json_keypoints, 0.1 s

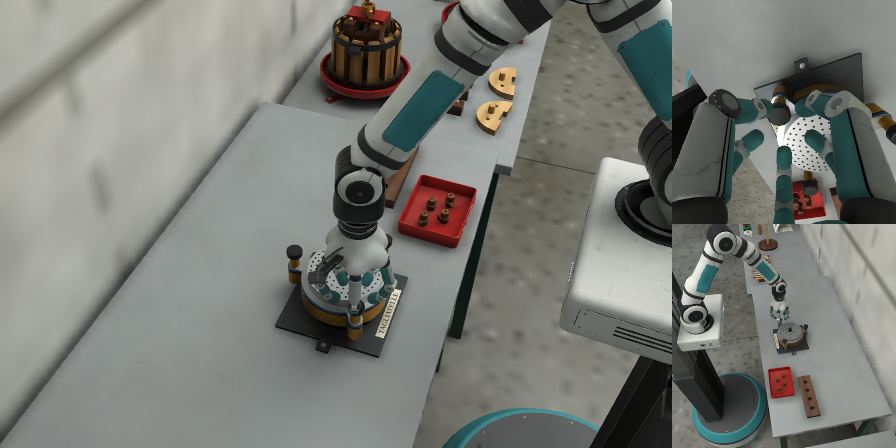R 480 170 141, 0 0 -100, 35 -94 0, 47, tips 0 -32 146, 30 -10 146, 19 25 146, -19 26 146, -30 -10 146. Base. Camera 230 870 1010, 27 -67 -69, -92 -39 2
{"arm": {"points": [480.4, 170.2, 260.8, 468.2, 201.8, 140.9, 491.9, 138.7, 140.8], "thumb": [0.0, -31.5, 146.1], "index": [30.3, -9.9, 145.9], "middle": [18.7, 25.5, 146.3], "ring": [-18.5, 26.0, 145.8], "little": [-29.5, -9.8, 146.0]}, "base": [0.0, 0.0, 0.000]}

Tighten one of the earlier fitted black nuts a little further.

{"arm": {"points": [516.5, 152.3, 276.1, 498.3, 181.1, 156.1, 533.9, 123.2, 156.0], "thumb": [0.0, -31.7, 145.6], "index": [30.9, -10.2, 146.1], "middle": [18.6, 25.7, 146.5], "ring": [-18.8, 26.2, 146.2], "little": [-30.3, -10.4, 145.7]}}
